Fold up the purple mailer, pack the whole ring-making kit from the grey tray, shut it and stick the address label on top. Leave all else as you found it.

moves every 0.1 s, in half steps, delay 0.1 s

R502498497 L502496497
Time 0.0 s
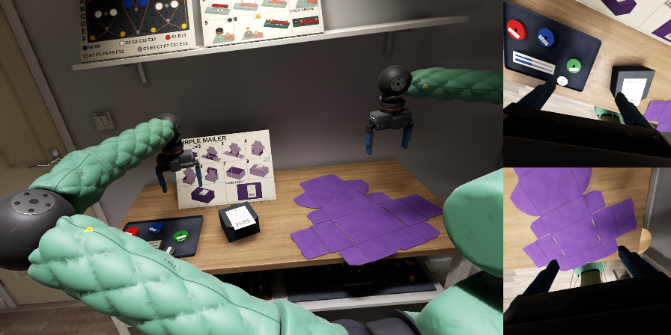C527 R596604457500600500599500513110e715571422 L425620456500600500599500513110e409558329

R502494497 L502492497
R502486497e494492508 L502484497e505486516
R503472500e494480508 L503472500e505474516
R504460498e494468508 L504458498e504462518
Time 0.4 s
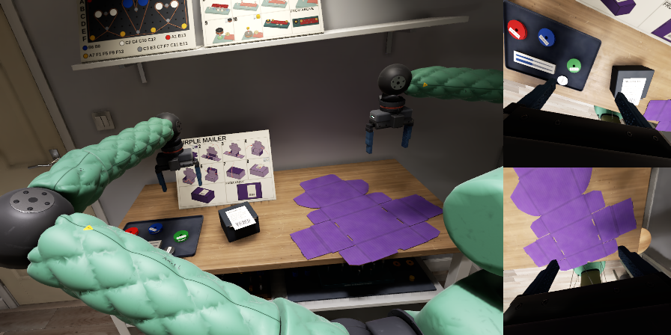C527 R596602457500600500599500513110e715568422 L425617456500600500599500513110e409556329

R502452497e492462507 L502450497e505456516
R502446497e492458507 L502444497e506452515
R501448498e492460507 L502446497e505456516
R503452500e492462507 L501450498e505456516
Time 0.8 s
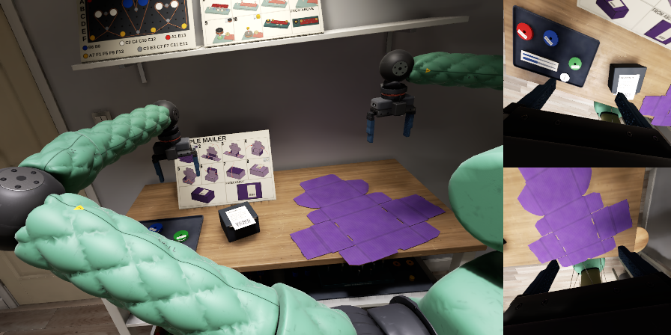C527 R596593457500600500599500513110e715561422 L425608456500600500599500513110e409549329

R503458500e494464508 L501458498e504458518
R504458498e494464508 L504458498e504458518
R502456497e494462508 L504454498e504456515
R502454497e492460507 L502450497e505454516
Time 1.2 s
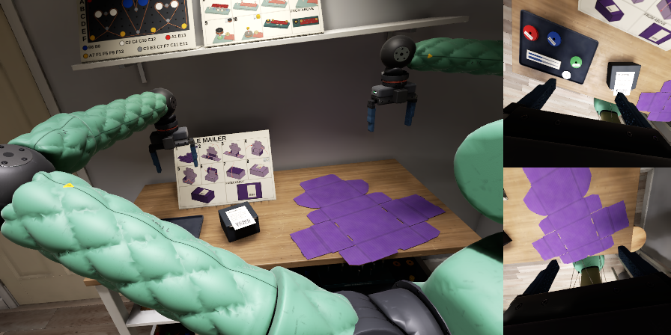C527 R596584457500600500599500513110e715553422 L425599456500600500599500513110e409540329

R502456497e492462507 L502454497e505456516
R502460497e494466508 L502460497e504462518
R503460500e493466510 L501460498e504462518
R503458500e493464510 L501456498e504458518
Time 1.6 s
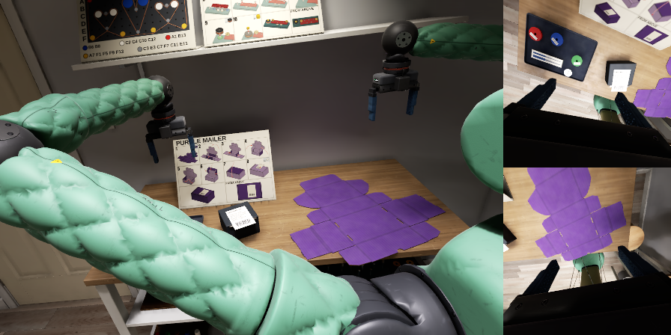C527 R596574457500600500599500513110e715542421 L425589456500600500599500513110e409529329

R502454497e492460507 L502452497e505454516
R502454497e492462507 L504452495e505456516
R502458497e494464508 L504456498e504458518
R504460498e493464510 L504458498e503458520
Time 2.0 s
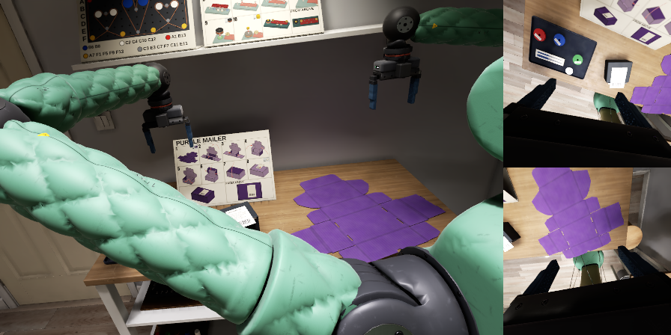C527 R596565457500600500599500513110e715533421 L425581456500600500599500513110e409521329

R504464498e494464508 L501462498e503458520
R502472497e494472508 L502470497e502466517
R502484497e493488510 L502484497e504482518
Re491500508
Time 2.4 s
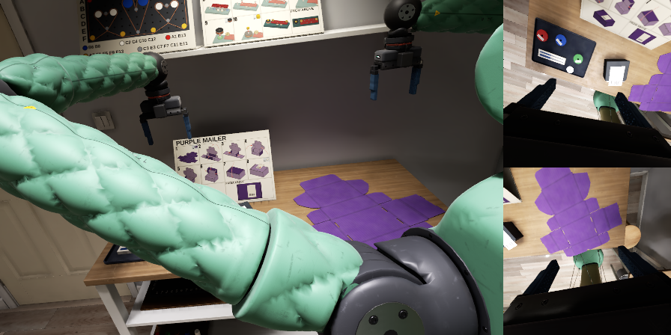C527 R596560457500600500599500513110e715527422 L425575456500600500599500512110e408514329

hold
hold
hold
hold
B496503497
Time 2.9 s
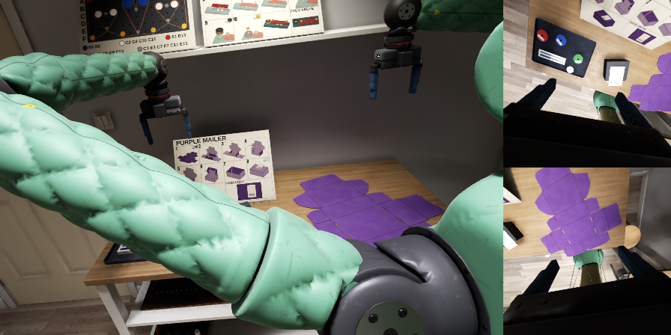C527 R596560457500600500599500513110e715527422 L425575456500600500599500513110e409514329

B487508491
B476516484
B465523477
B457528472
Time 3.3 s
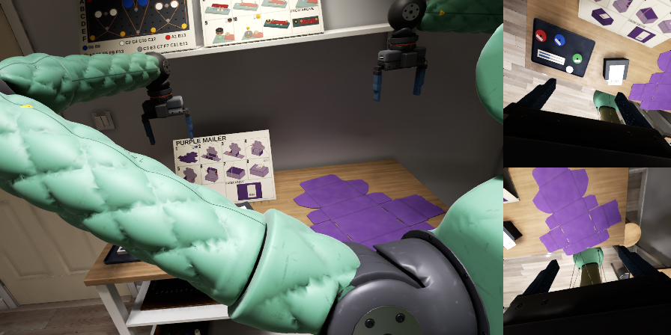C527 R598561450500600499600500509110e716526406 L427575454500600500600500509110e405515326

B450533468
B447535465
B449534466
B451533467
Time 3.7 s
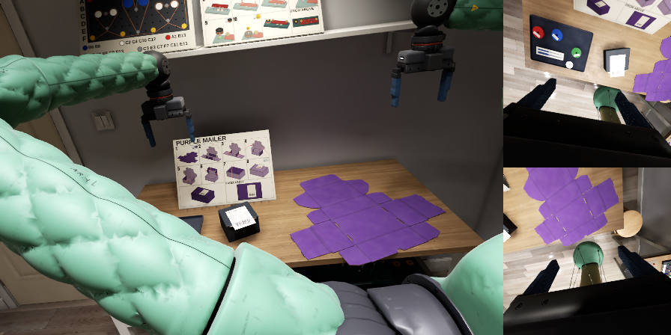C527 R600559424500600500600500500110e714526370 L430575445500600500600500500110e397514322

B458528472
R504500501 B467522478
B477515485
B489507493
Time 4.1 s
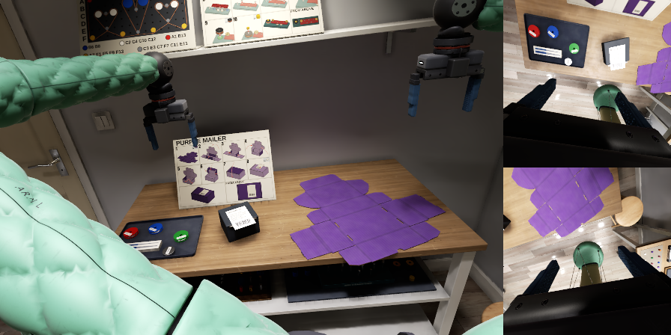C527 R601560406500600500600500492110e711527346 L433575439500600500600500492110e392514320

hold
hold
hold
hold
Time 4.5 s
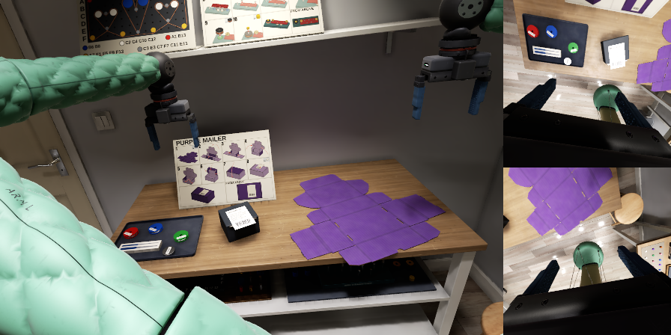C527 R602561405500600500600500491110e711527345 L434576440500600500600500491110e392514320

hold
hold
hold
hold
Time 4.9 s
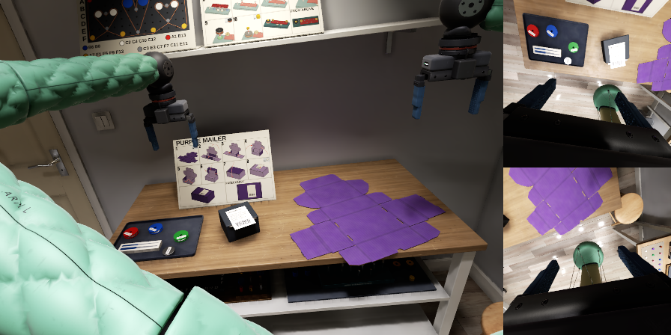C527 R601560404500600500600500492110e711527345 L433575438500600500600500492110e391514318

hold
hold
hold
L499496494
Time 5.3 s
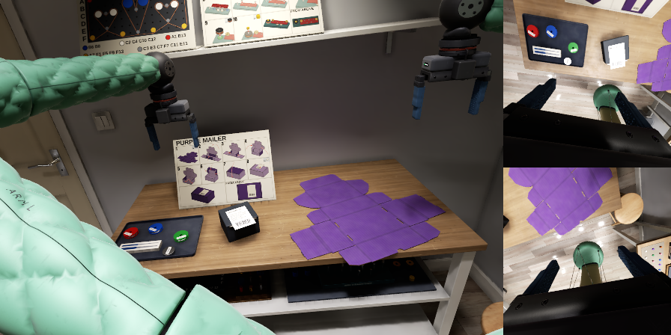C527 R601560405500600500600500492110e711527345 L434575439500600500600500491110e391514319

L498496493
L495496494500498500500
L490496493501496498500
L489498492503496500500
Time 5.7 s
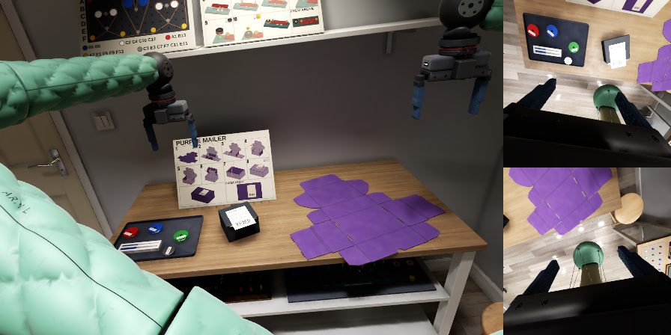C527 R601560404500600500600500492110e711527345 L432575439500600500600500492110e390515318

L486498489503496500500
L481498486501494498500
L478498486501494498500e498502499
L476500485501492498500e498500496
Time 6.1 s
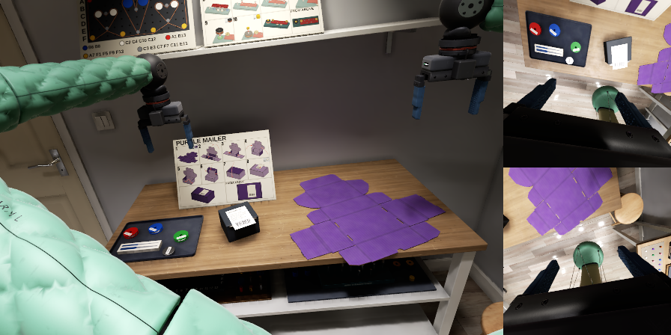C527 R601560404500600500600500492110e711527345 L429576437502600501600498496110e388517314

L475500484501492498500e495506494
L472502481504492498500e489514492
L470504480504490498500e488514489
L468504479502490497500e488514489
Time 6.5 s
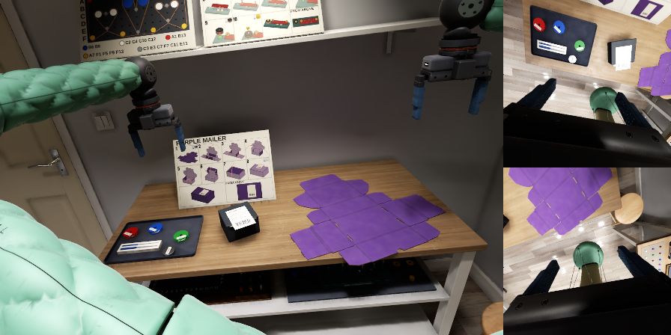C527 R601560404500600500600500492110e711527345 L423577434503600503600497502110e384520309

L468508479502490497500e487516490
L468508479502490497500e487518488
L470510477502490497500e485522486
L468514476502488494500e484526485
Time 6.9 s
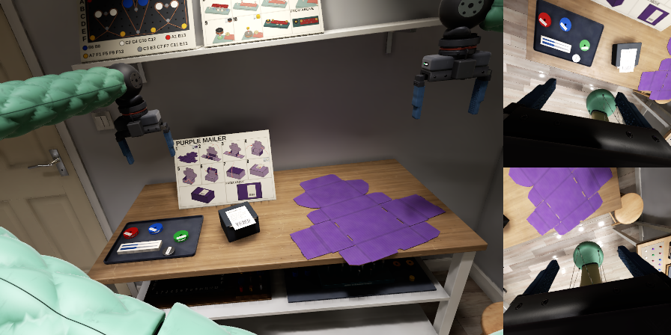C527 R601560404500600500600500492110e711527345 L416579430505600505599495508110e381523304

L468516476502488494500e483526482
L469520474502488494500e482530484
L474522475504488495500e482534484
L475524476502488494500e484534485
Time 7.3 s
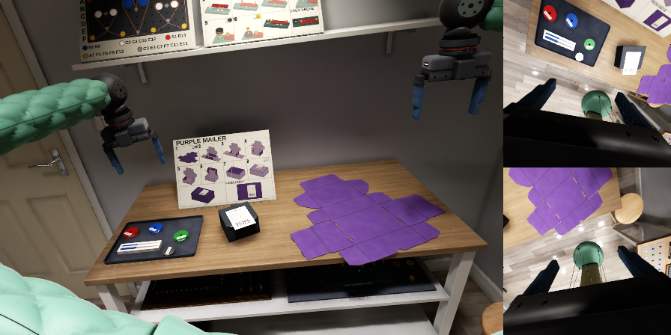C527 R601560404500600500600500492110e711527345 L409584425509599508598490518110e375533296

L478526479503488492500e484536488
L481530478503488492500
L486534479502488491500
L489536482502490491500
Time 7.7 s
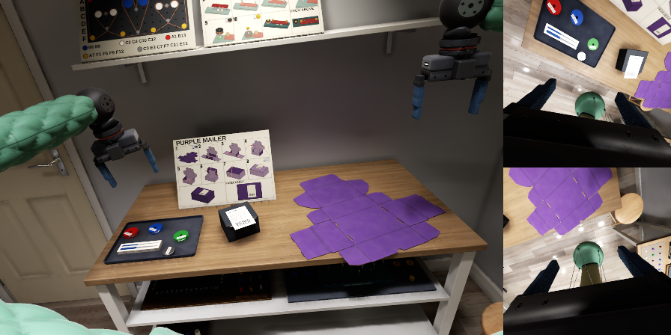C527 R601560404500600500600500492110e711527345 L404590422514598511595484526110e370544290

L495536484502490491500
L501538486502490491500
L506538489502490491500
L512542491501492488500e490550503
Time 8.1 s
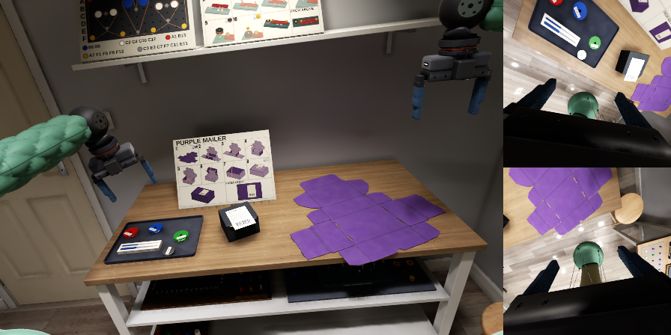C527 R601560404500600500600500492110e711527345 L403599419520597513592477533110e367555287

L519542492501494488500e490562507
L525542496501494488500e490570513
L532540501502494491500e491578518
L540542503500496490500e492592527
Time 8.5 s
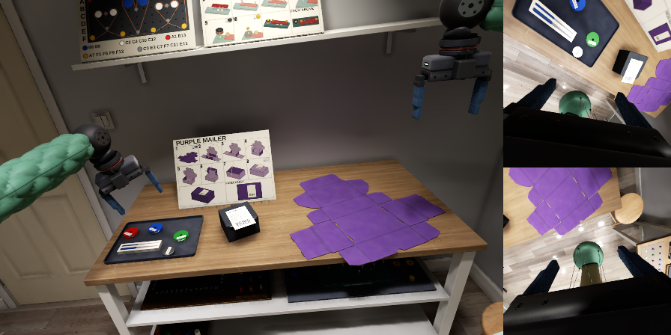C527 R601560404500600500600500492110e711527345 L406607419526595515588470536110e365562287

L545536506503496490500e493600532
L553536510503496490500
L564534515501498488500
L570532517501500488500
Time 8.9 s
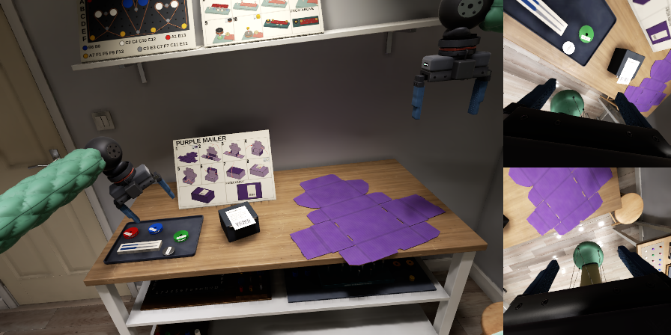C527 R601560404500600500600500492110e711527345 L417617422533593517584462539110e364579292

L572528517500500490500e509586552
L576524515500500490500e514574555
L582518514499500492500e515568556
L586520509496502492500e518566559
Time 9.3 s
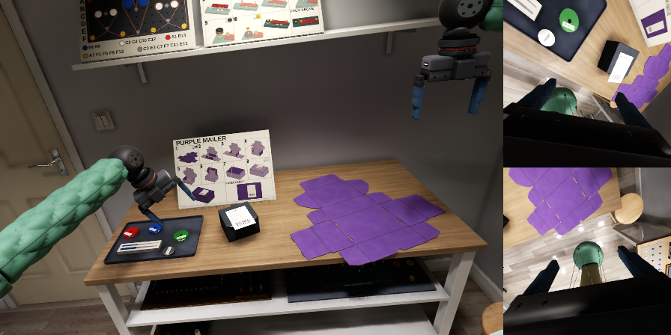C527 R601560405500600500600500492110e711527345 L429623426539590517581457539110e365589298

L585516506495502494500e520556560
L585514506495502494500e522546561
L588508506494502495500e524540565
L589504504494502495500e525534564
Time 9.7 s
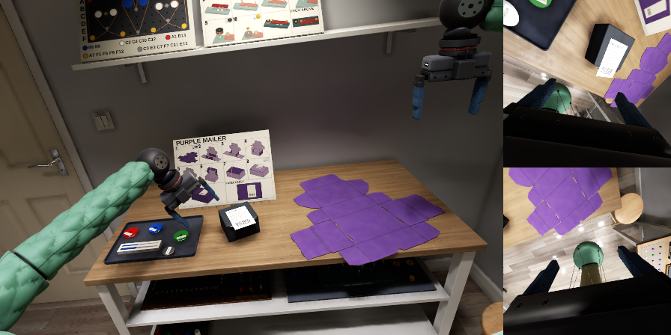C527 R601560404500600500600500492110e711527345 L447627428544589513579454540110e369599308

L592502501495504496500e528532566
L590500500494504498500e530528567
L591498498496504499500e531524568
L591494498496504499500e533516570
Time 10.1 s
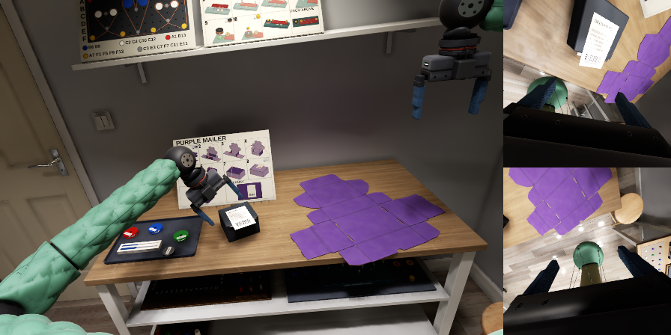C527 R601560404500600500600500492110e711527345 L468628429546588508579455540110e375604323

L591492496497504500500e536508572
L589488494496504502500e534506568
L587488490498506503500e537498570
L583488490498506503500e538494569
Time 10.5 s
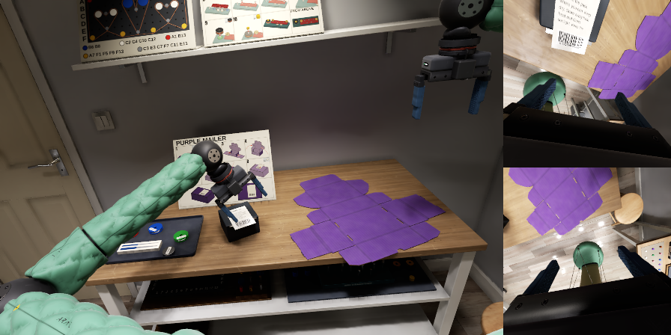C527 R601560404500600500600500492110e711527345 L485628429546589504581456539110e379605333

L580486487496504505500e540492567
L575486486498504506500e539488564
L576486485500506507500e537488560
L572484484500506507500e537486558
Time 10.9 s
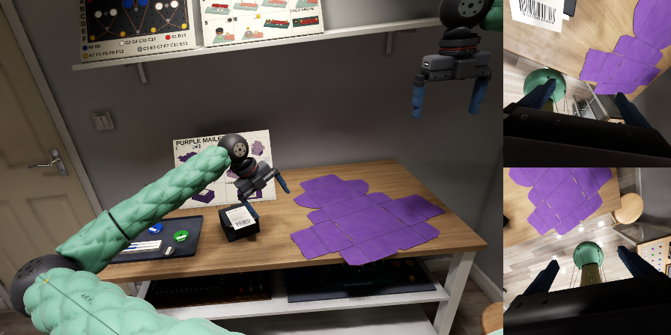C527 R601560404500600500600500492110e710527345 L503625427542591500584461537110e387601348

L566484482500504507500e536476555
L562486481500502507500e536476552
L559486482501504508500e537474550
L553486482501504508500e535472546
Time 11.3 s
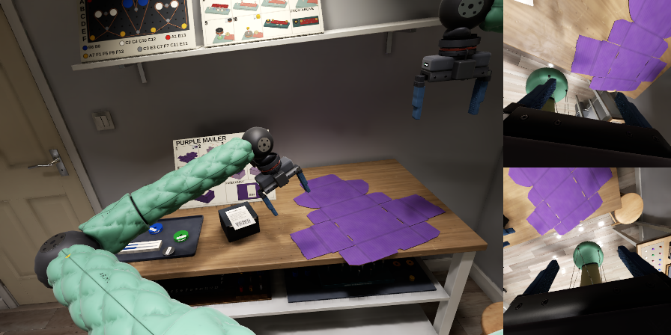C527 R601560404500600500600500492110e710527345 L517623424537593499587466535110e394595358

L552486481501502508500e536472545
L547488480501502508500e536472542
L544488481501502508500e536472539
L539490482501502508500e532472537
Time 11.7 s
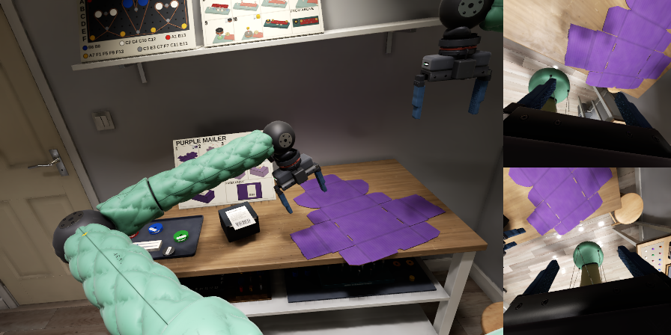C527 R601560404500600500600500492110e710526345 L527621421531595499590471533110e400588365

L536488482503502510500e532470534
L530492483503502510500e532472531
L529488484504502508500e530468527
Re497508508 L526494485502500507500e528474526
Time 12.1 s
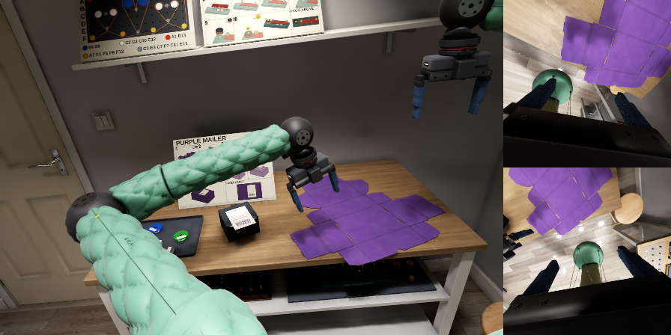C527 R601560405500600500600500492110e710526345 L533619418526597500592476531110e404583370

L524492485502500507500e529478524
L521492486502500507500e524476521
L517494488502500507500e526476519
L517494488502502507500e526476519
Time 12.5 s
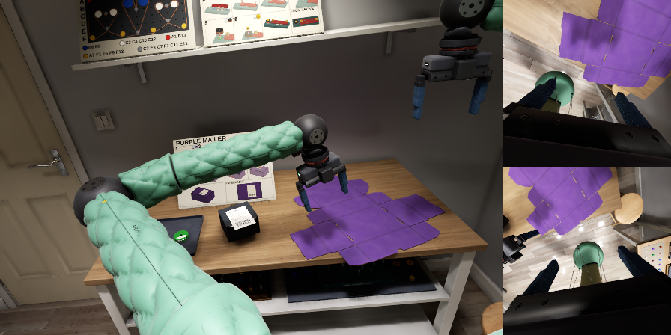C527 R601560404500600500600500492110e710526345 L539619415520598502593481531110e409575374

L513494490502500507500e524484518
L512492491e519486514
L509496492502500504500e516488512
L506496492e513492510
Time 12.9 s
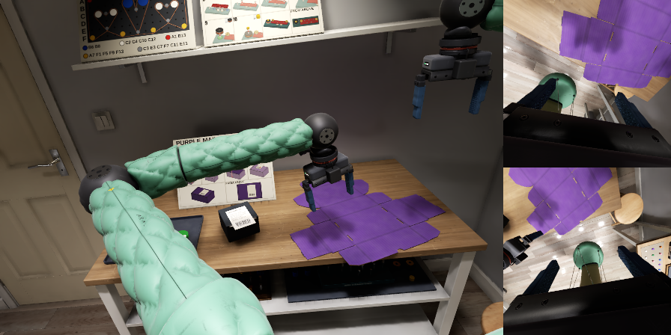C527 R601560404500600500600500492110e710526345 L541618414516599503594484530110e412570376

L506496492502500504500e514494511
L505496494e511494508
L504496495
L502496497
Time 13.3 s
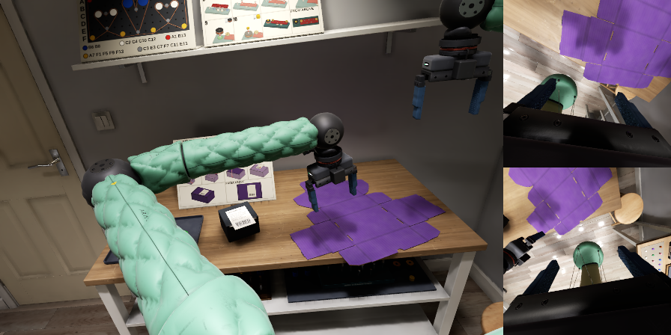C527 R601560404500600500600500492110e710526345 L542618413514599504594486530110e413569377

hold
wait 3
L501496496
L501494496
L501494496
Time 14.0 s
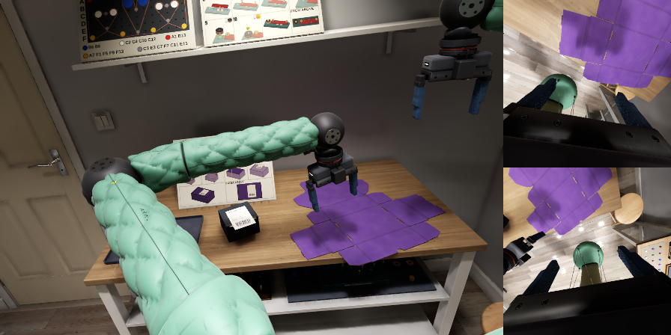C527 R601560404500600500600500492110e710526345 L543618412514599504594486530110e414568377

hold
hold
R467504490490512520460 L501504498500500500460
R435508486482524541460 L502508497499500502460
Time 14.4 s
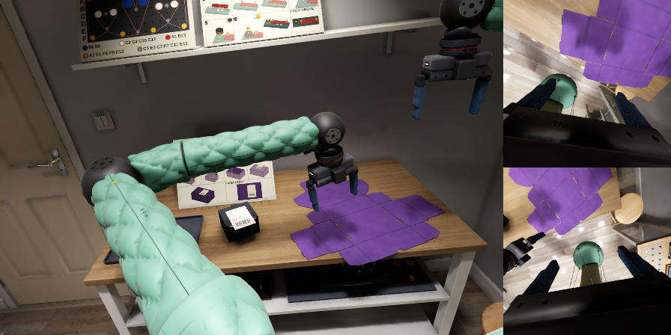C527 R601560404499600499600501491110e711527346 L543618412514599504594486530110e414568377

R422504487476532549460 L504512498500500503460
R424494488472534547460e503544522 L504512498502500501460
R424484491470536547460e503540520 L505512496500500500461
R426474492467536548465e504542518 L504510495
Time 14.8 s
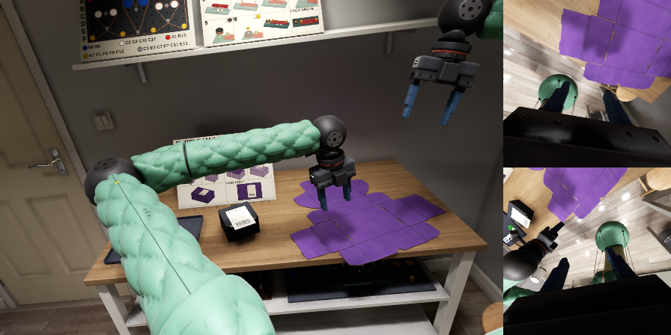C527 R585561402465592485589529466060e712535349 L543621412513599504594487530044e414569378

R433468500465538546500 L504510495
R435462506461540546500 L502512497
R442456514458542543500 L504512498
R449452522456542542500e504540515 L504512498
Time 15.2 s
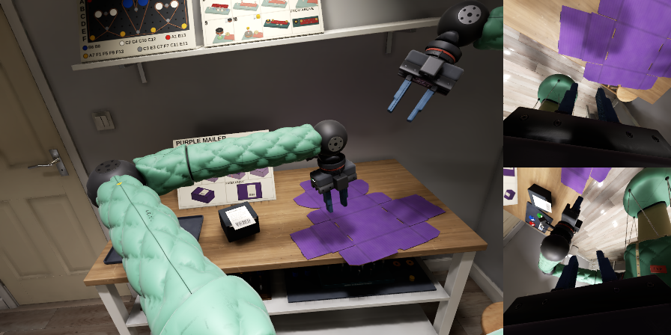C527 R571554403433571478564540434035e713543351 L544624412513599504594487530034e415571379

R457448528454540541500e503536512 L502512497
R464446535452542541500 L502510497502500501500
R472446544450542540500 L502510497
R480446553448540539500 L505510496499500502500
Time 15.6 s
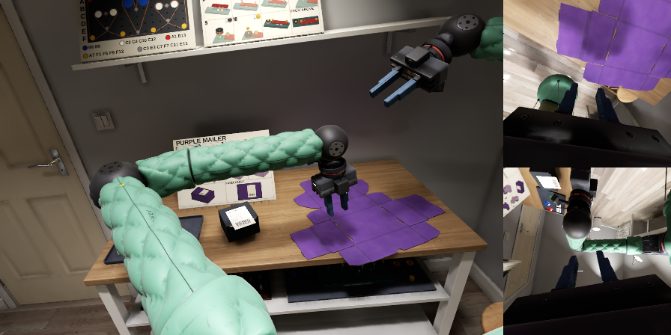C527 R562544409411542482531526409035e715549352 L545627412512599504595487530034e416572379

R490450560445540536500e503534510 L504512498
R498456569442540537500e502528507 L504512498
R506460572442540537500 L502512497
R512466577444540535500 L502512497
